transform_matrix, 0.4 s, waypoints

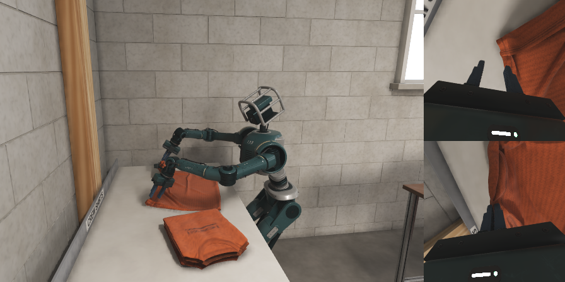R 631 -214 946, 54 -3 -84, -84 0 -54, 3. L 673 214 875, 47 -6 -88, -76 -53 -37, 43. Base. Camera 587 1728 1527, -14 -96 -23, -99 14 0
right matrix: -0.017 -0.840 0.542 0.631 -1.000 0.001 -0.031 -0.214 0.026 -0.542 -0.840 0.946; gripper: 0.003
left matrix: 0.447 -0.762 0.468 0.673 -0.844 -0.533 -0.061 0.214 0.296 -0.368 -0.881 0.875; gripper: 0.043
base: 0.000 0.000 0.000

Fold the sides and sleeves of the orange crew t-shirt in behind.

right matrix: 0.030 -0.849 0.528 0.628 -0.999 -0.049 -0.023 -0.222 0.045 -0.526 -0.849 0.958; gripper: 0.001
left matrix: 0.209 -0.834 0.510 0.667 -0.957 -0.281 -0.067 0.214 0.199 -0.475 -0.857 0.879
